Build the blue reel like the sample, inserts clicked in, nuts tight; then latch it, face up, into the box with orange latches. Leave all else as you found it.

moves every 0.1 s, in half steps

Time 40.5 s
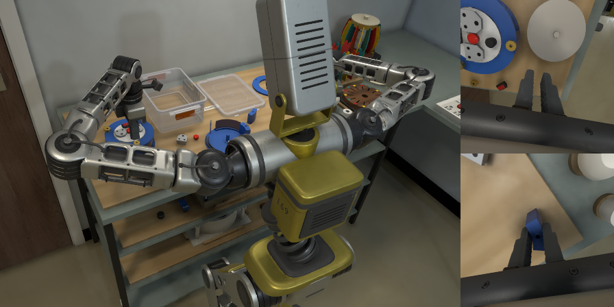C542 R603710548500600500600500510017e657645501 L447681464500600500546500411012e430638395

hold
hold
hold
R498486499500498500500
R491472498500494500500
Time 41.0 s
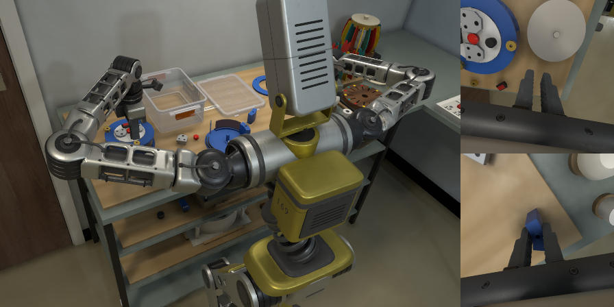C542 R603708548500600500599500511017e657645501 L447681464500600500546500411012e430638395

R463468488500474500500
R433472478500454500500
R413476470500440500500
R406480466500432500500
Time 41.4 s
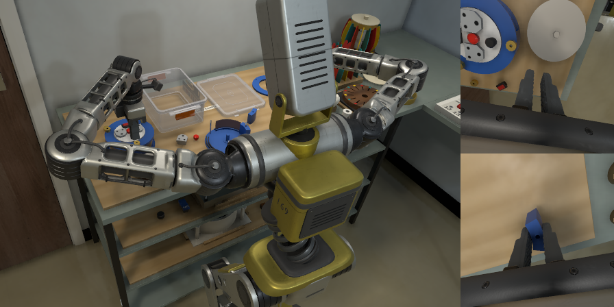C542 R588702543500600500589500545017e651641505 L447681464500600500546500411012e430638395

R403484467500430500500
R403484467500432500500e434468539
R402484465499432502500
R403482467499432502500
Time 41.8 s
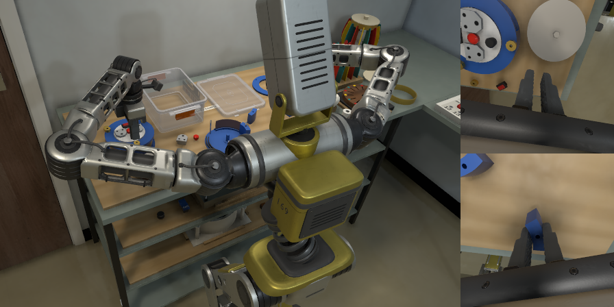C542 R567699536500600500555500583017e638635514 L447681464500600500546500411012e430638395

R403484467500432500500
R402484468500430500500
R402484468499430502500e414482522
R403482467499432502500
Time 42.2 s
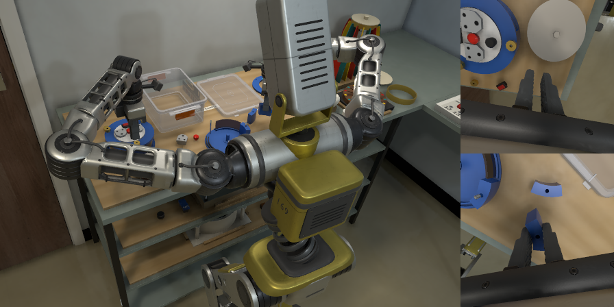C542 R546695529500600500507500600017e620631520 L447681464500600500546500411012e430638395

R405482468500432500500
R405484468500432500500
R403484467500432500500
R403484467499430502500
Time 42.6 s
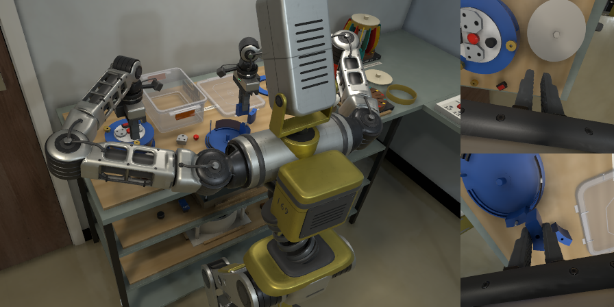C542 R526691522501600500457500590017e600630522 L447681464500600500546500411012e430638395

R403482467499430502500
R405484468500432500500e409498482
R409490469502434501500
R418496474502442501500
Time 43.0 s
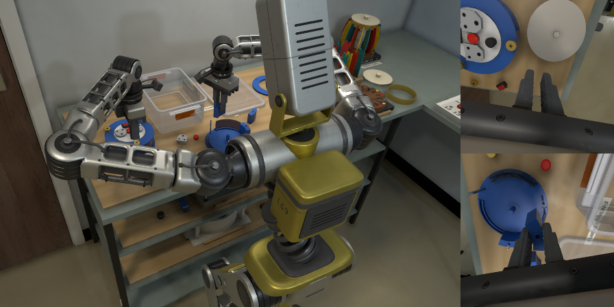C542 R506689515501600500419501559017e579630518 L447681464500600500546500411012e430638395

R449512484499464502500
R479524493499484502500
R497520500
hold
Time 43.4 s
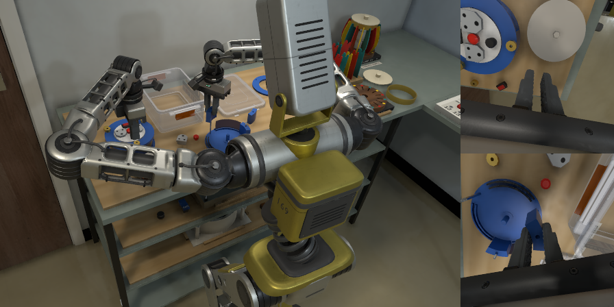C542 R501692513500600499413500549017e573633516 L447681464500600500546500411012e430638395

hold
hold
R502500501
R502504501502500501500
R502508501
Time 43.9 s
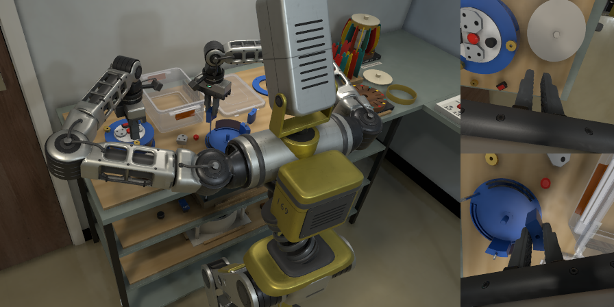C542 R501693513500600500413499549017e573633517 L447681464500600500546500411012e430638395

R500512503503502500500
R499512502
R498510499500500500500
R500512500
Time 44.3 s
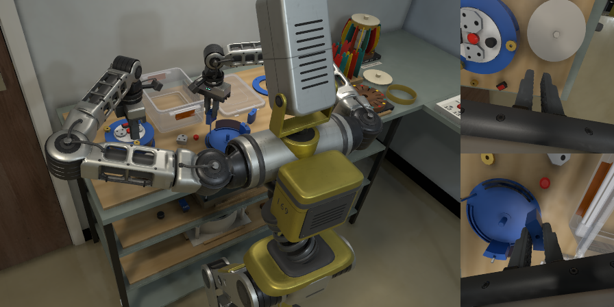C542 R501695514500600501413499550017e573634517 L447681464500600500546500411012e430638395

R500512500
R500512500
R500510500
R500512500
R500518500
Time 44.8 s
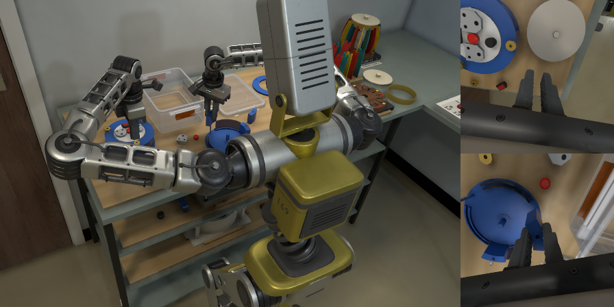C542 R501696514499600501413499550017e573635517 L447681464500600500546500411012e430638395

R500500500
hold
hold
hold
hold
